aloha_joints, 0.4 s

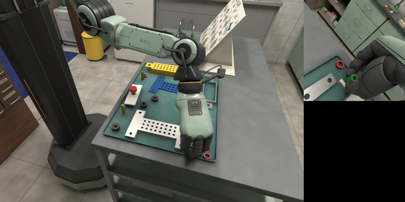R joints 16 32 61 -29 -70 53, 717 -269 913, 0 0 -100, 42 -91 0, 12, tips 20 41 149, 31 71 150, 8 72 150, -13 49 80. Torso joints 768. Camera 703 -604 1370, -24 70 -68, 94 34 1
[0.284, 0.566, 1.065, -0.505, -1.219, 0.933, 0.10, 0.020, 0.041, 0.149, 0.031, 0.071, 0.150, 0.008, 0.072, 0.150, -0.013, 0.049, 0.080, 0.768]

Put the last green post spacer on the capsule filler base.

[0.284, 0.566, 1.064, -0.505, -1.219, 0.933, 0.00, 0.020, 0.048, 0.147, 0.030, 0.066, 0.149, 0.008, 0.068, 0.149, -0.013, 0.049, 0.079, 0.768]
